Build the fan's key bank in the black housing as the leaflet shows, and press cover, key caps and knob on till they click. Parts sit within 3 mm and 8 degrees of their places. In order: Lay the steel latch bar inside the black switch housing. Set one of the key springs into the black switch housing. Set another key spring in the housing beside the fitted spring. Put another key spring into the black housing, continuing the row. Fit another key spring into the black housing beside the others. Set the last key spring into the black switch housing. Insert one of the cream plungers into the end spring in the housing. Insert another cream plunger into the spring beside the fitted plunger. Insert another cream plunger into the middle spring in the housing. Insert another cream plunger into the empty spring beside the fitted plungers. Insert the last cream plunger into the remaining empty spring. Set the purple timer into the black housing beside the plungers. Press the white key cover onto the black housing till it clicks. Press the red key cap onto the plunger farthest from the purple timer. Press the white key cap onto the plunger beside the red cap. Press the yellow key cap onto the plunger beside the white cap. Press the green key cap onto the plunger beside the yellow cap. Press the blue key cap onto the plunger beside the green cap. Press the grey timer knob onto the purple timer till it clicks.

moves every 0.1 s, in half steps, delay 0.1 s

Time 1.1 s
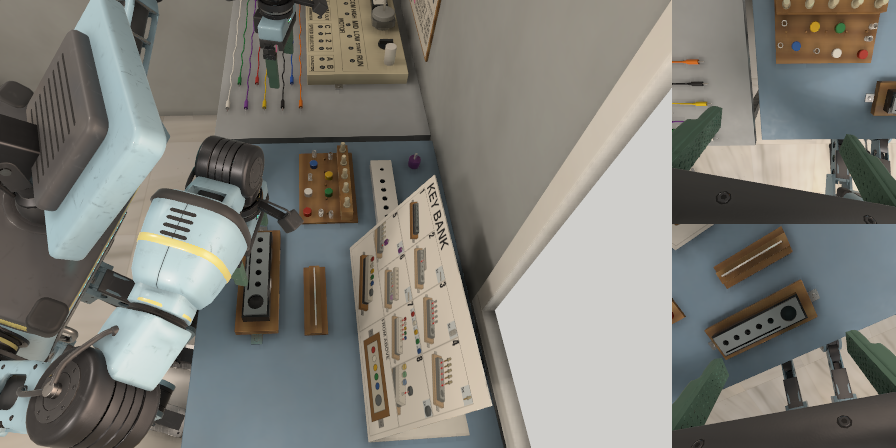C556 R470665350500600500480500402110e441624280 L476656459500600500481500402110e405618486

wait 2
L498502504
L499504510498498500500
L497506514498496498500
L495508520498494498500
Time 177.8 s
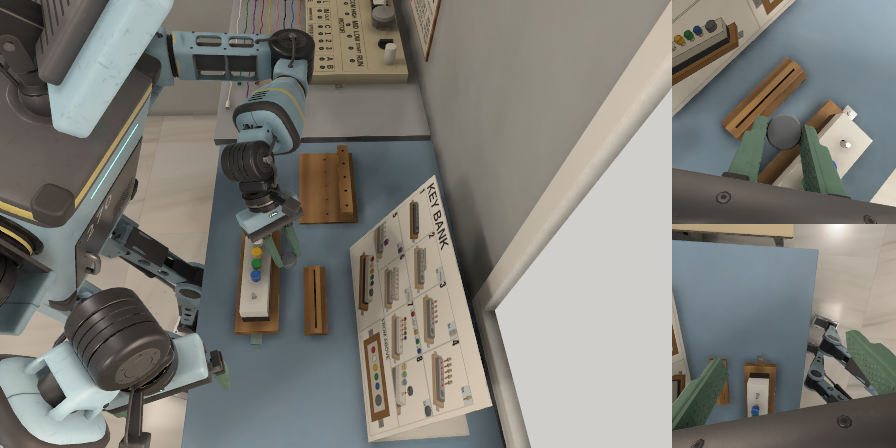C556 R454655288500600500405500468110e396626244 L477694358529586459417501445031e482649455

L427518446500504500500
L439528458500504500500
L465540476498504500500
L485542491
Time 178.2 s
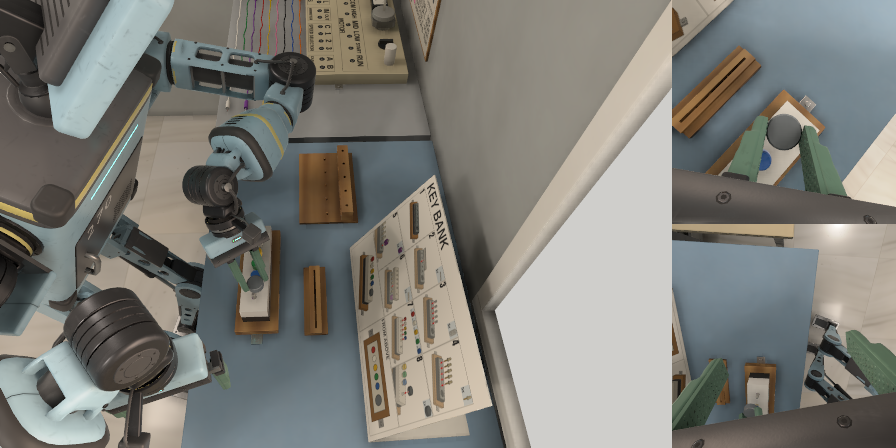C556 R454655288500600500405500468110e396626244 L464700348528586458415501447031e481654443

L498528498
hold
hold
hold
L500504500
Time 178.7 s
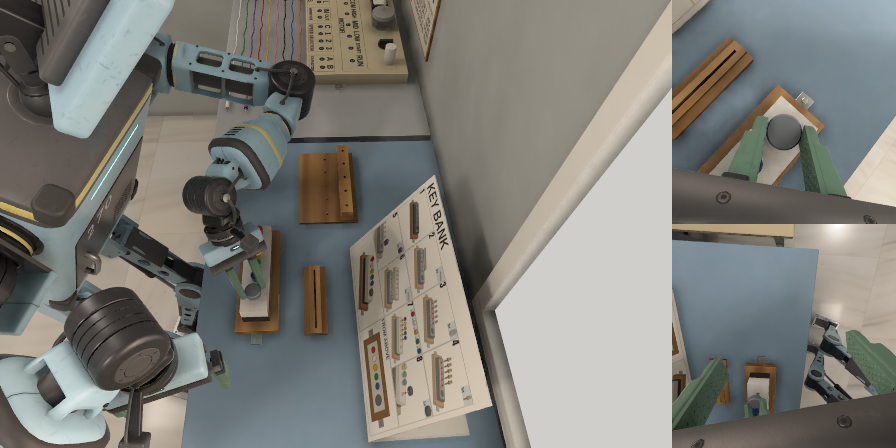C556 R454655288500600500405500468110e396626244 L464703348527586457415501447031e481656443

L498508500
L498510500
L500510500
L500512500
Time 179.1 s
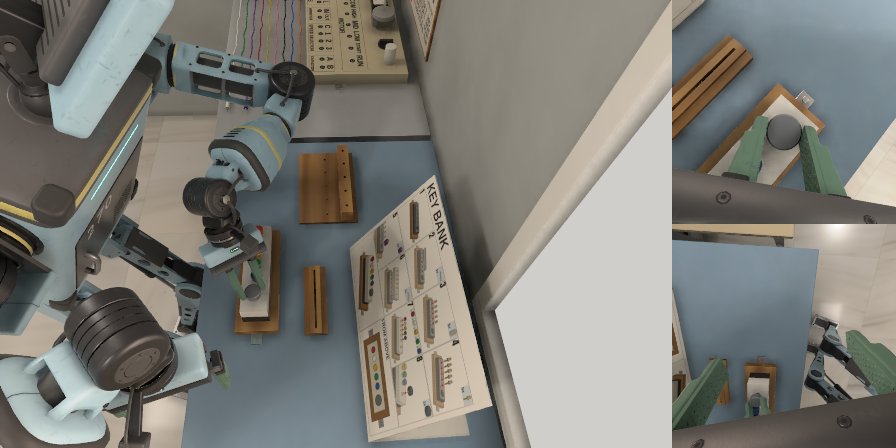C556 R454655288500600500405500468110e396626244 L463705348527586457415501447031e481657443

L500512500
L500510500
hold
L500500500
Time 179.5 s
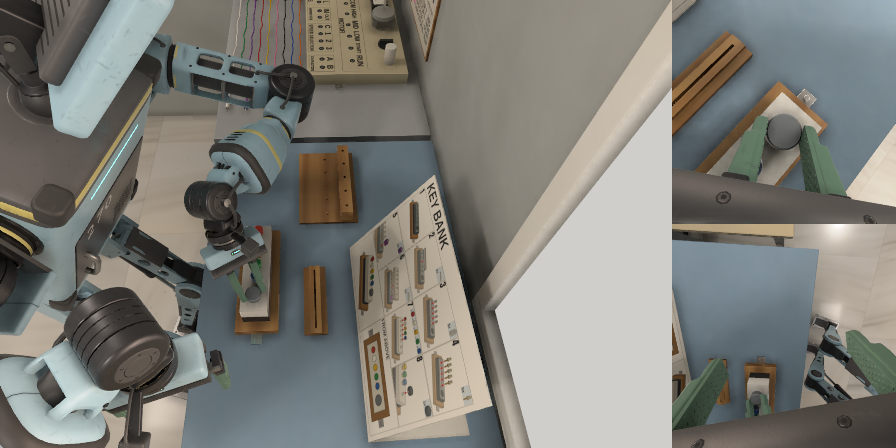C556 R454655288500600500405500468110e396626244 L464707348527586457415501447031e481659443

hold
L500502500
L500504500
L500508500502500500511e500496498
hold
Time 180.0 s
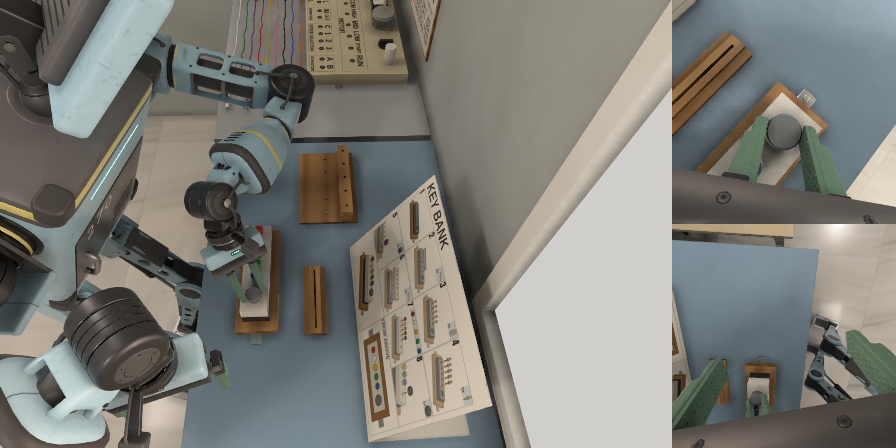C556 R454655288500600500405500468110e396626244 L463707348527586457415501447035e480658443

L500506500500500500500
L500502500
L500496500
L500484500
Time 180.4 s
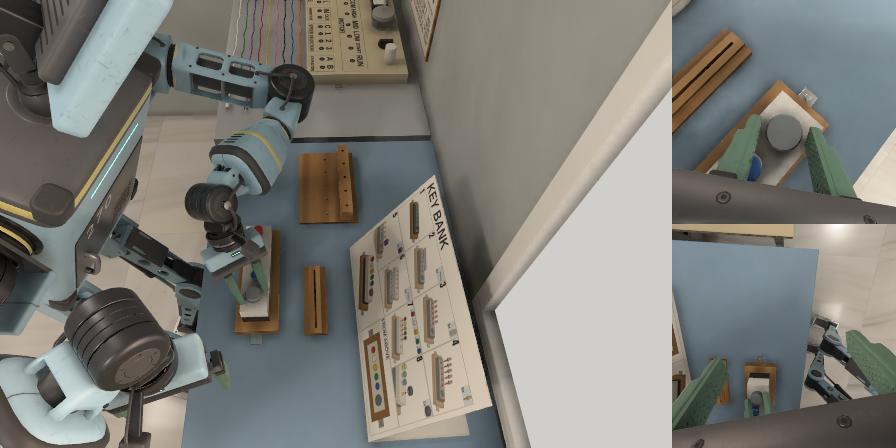C556 R454655288500600500405500468110e396626244 L463708348527586457415501447042e480658443

L502472498
L504478494
L505490490
L506498492
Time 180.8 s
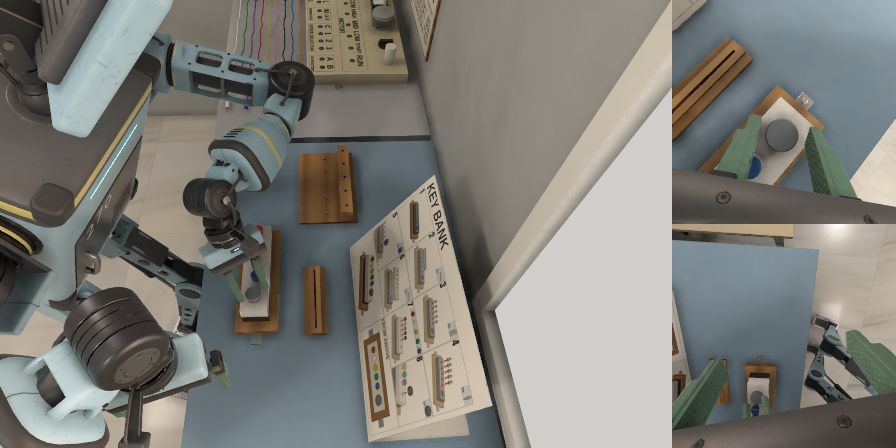C556 R454655288500600500405500468110e396626244 L464704347527586457415501447042e481656442

L502500496
hold
L500500500500500500465
hold
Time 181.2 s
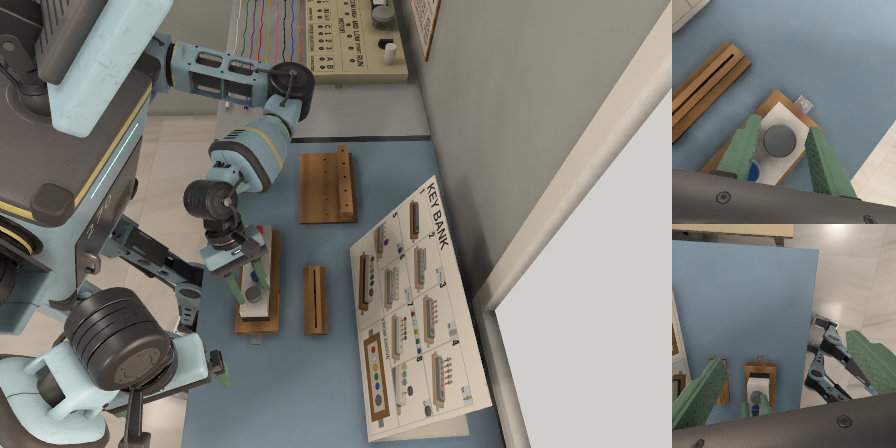C556 R454655288500600500405500468110e396626244 L464704346527586457415501447039e481656441

hold
hold
hold
hold
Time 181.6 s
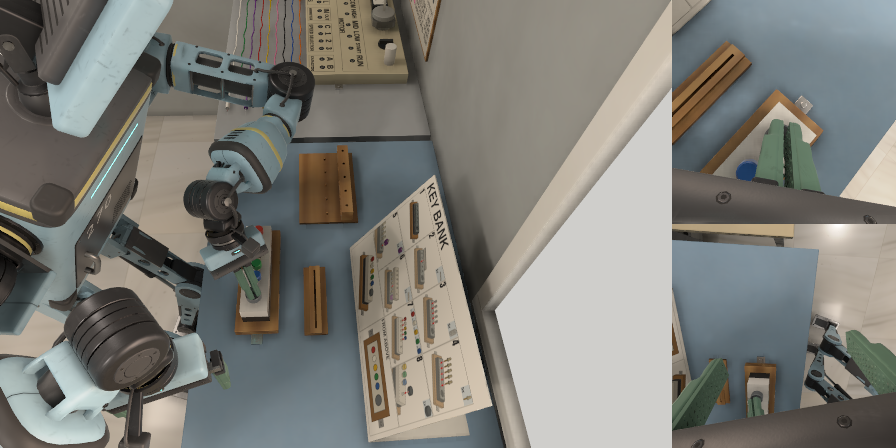C556 R454655288500600500405500468110e396626244 L464704346527586457415501447004e481656441

L500502500
L500512500
L500522500
L500530502
L500540502
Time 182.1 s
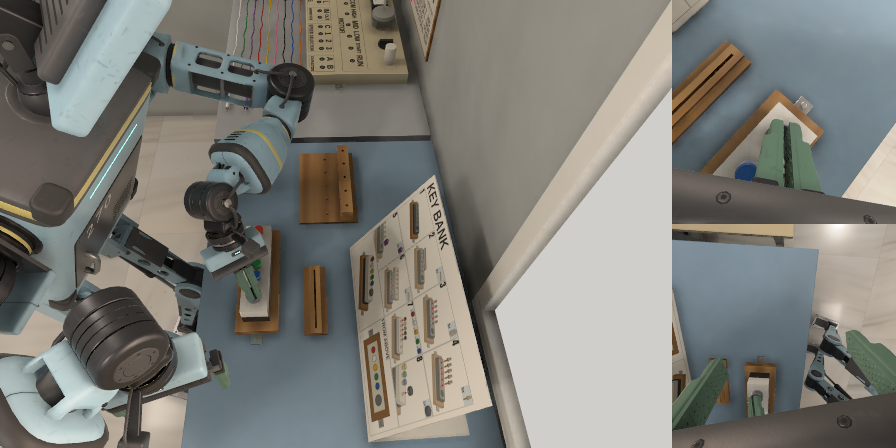C556 R453655288501600500405500468110e396626244 L464705346528585456415501447004e480657442

L500540502
L500542502
hold
hold
L500528502e500502496
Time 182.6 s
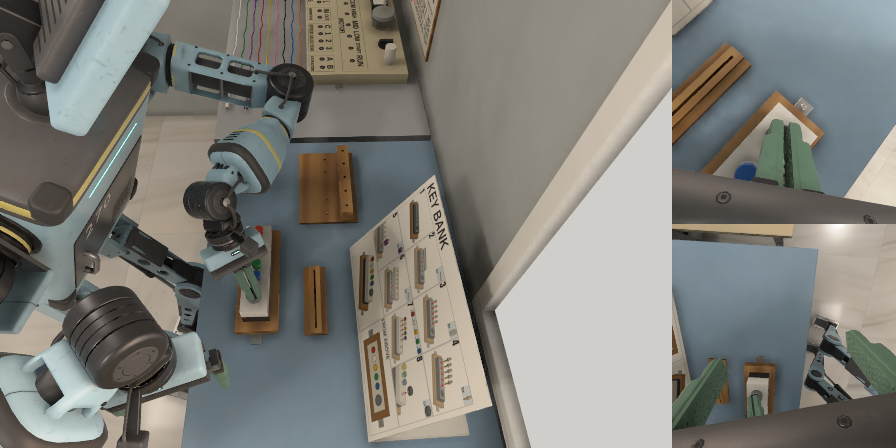C556 R453655288500600500405500468110e396626244 L464705346529584455415501448004e480658442

L500514502
L500504502
L500492502
L498472502
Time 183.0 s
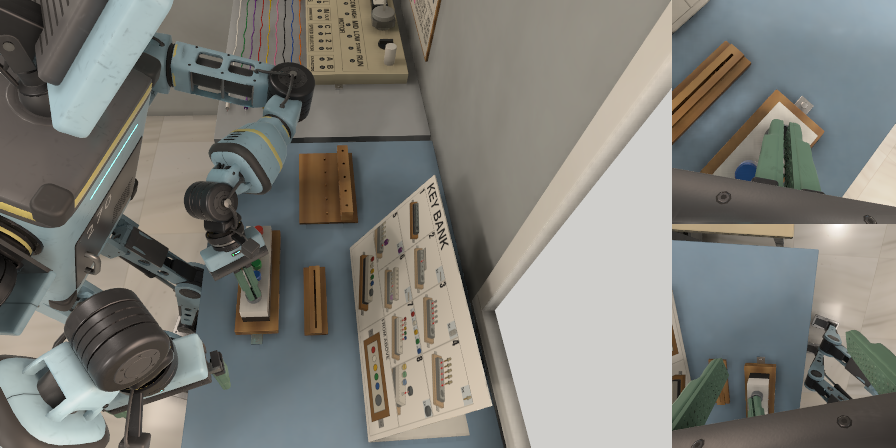C556 R454655288500600500405500468110e396626244 L464705346527586457415501447004e481656442

L492450502500500500540
L469440514500500502540
L445438525500500502540
L430446534500500500540e503464490
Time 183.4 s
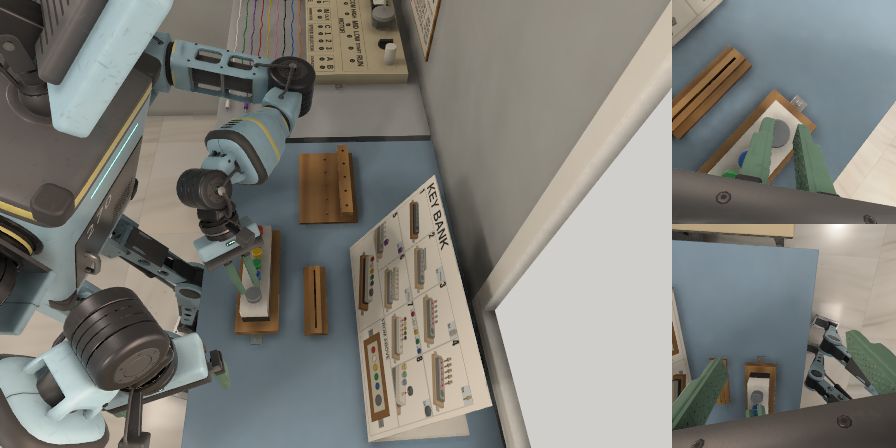C556 R454655288500600500405500468110e396626244 L460694349527586457415500447034e482650441

L424458537500500500539
L438470532
L453478523502500498500
L477490511
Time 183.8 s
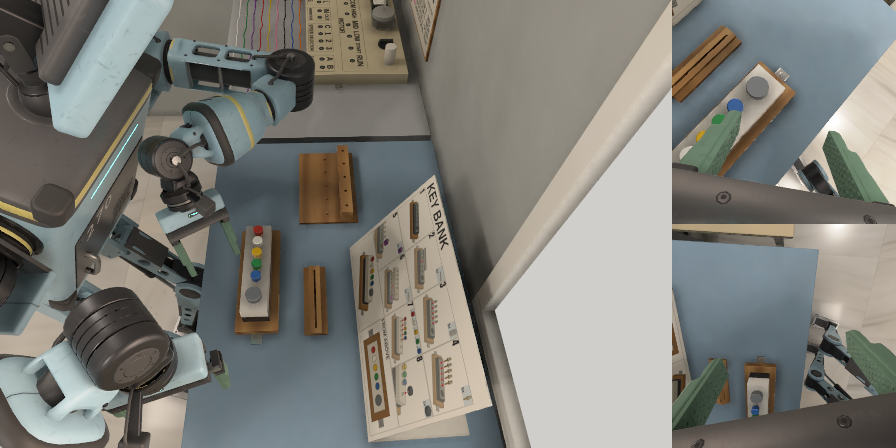C556 R454655288500600500405500468110e396626244 L445685356527586457415500447080e482645437

L492498502
L500500500
hold
hold
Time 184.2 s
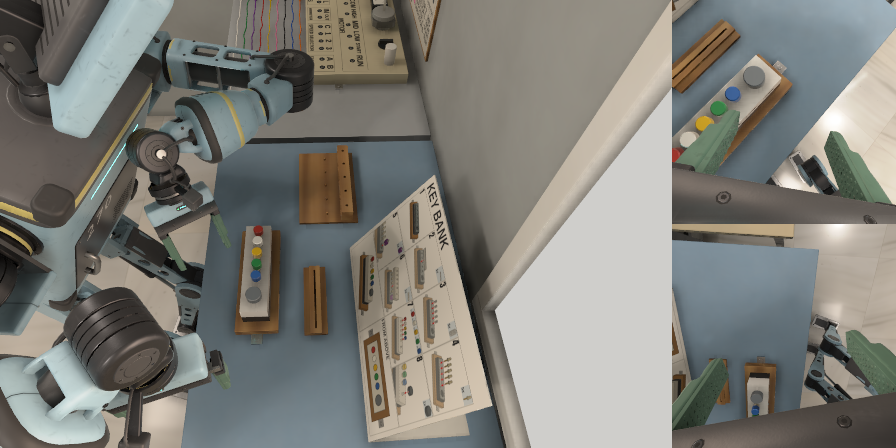C556 R454655288500600500405500468110e396626244 L443684357528586457415501447080e482645436

hold
hold
hold
hold
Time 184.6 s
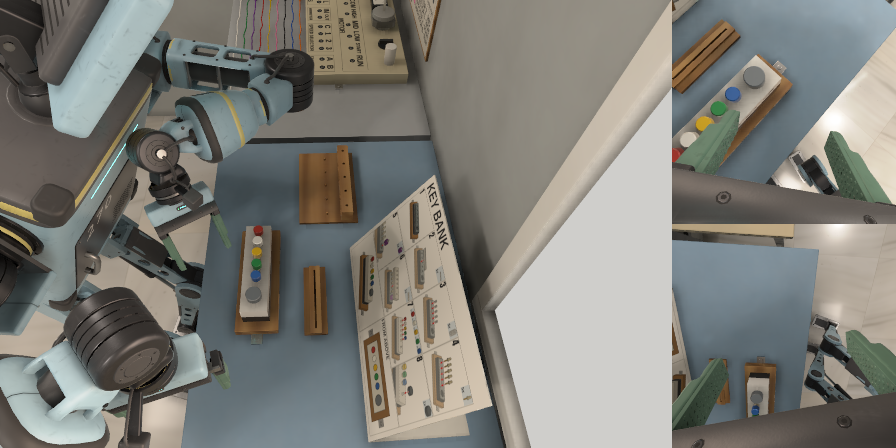C556 R454655288500600500405500468110e396626244 L443684357528586457415501447080e482644436

hold
hold
hold
hold
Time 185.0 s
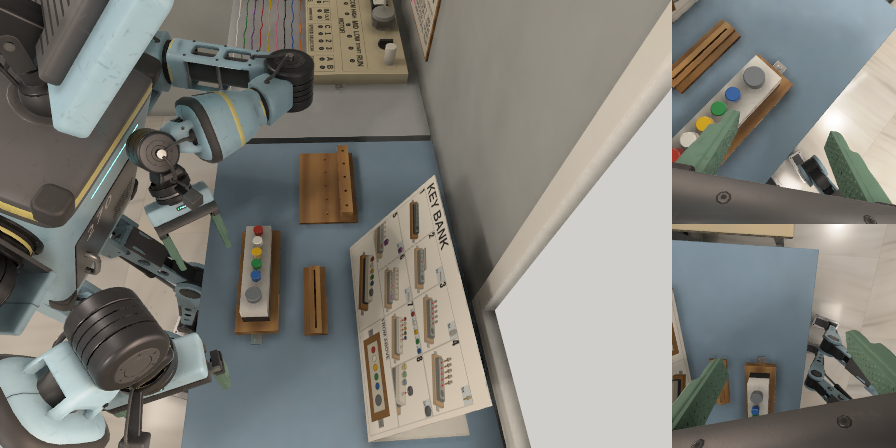C556 R454655288500600500405500468110e396626244 L443684357528586457415501447080e482645437

done
